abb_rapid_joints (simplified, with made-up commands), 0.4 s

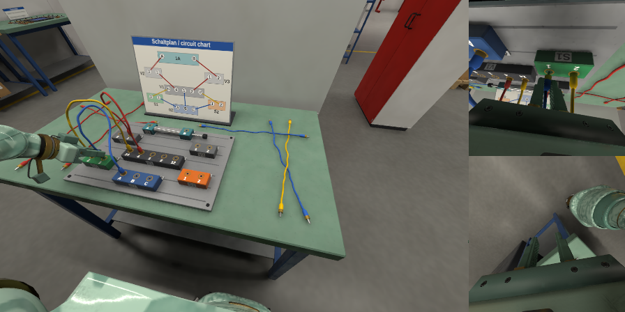R joints 117 90 -101 127 137 -120 -159, 334 -403 177, 0 1 -100, -84 55 1, 34. L joints 117 101 -126 96 114 -43 -18, 438 562 76, 63 -16 -76, 26 97 1, 13. Torso joints 343. Base. Head 12 47. Camera 141 16 498, 66 14 -74, 21 -98 0
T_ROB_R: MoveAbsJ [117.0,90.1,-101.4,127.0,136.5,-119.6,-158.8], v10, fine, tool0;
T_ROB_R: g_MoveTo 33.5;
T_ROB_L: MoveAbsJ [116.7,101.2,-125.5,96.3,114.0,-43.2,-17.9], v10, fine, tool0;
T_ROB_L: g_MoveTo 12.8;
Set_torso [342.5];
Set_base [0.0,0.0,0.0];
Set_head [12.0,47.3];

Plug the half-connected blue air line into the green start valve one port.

T_ROB_R: MoveAbsJ [117.0,89.8,-101.4,126.9,136.6,-119.7,-158.6], v10, fine, tool0;
T_ROB_L: MoveAbsJ [116.1,99.8,-127.8,94.9,115.3,-40.6,-20.1], v30, fine, tool0;
T_ROB_L: g_MoveTo 0.0;
Set_head [11.9,47.3];
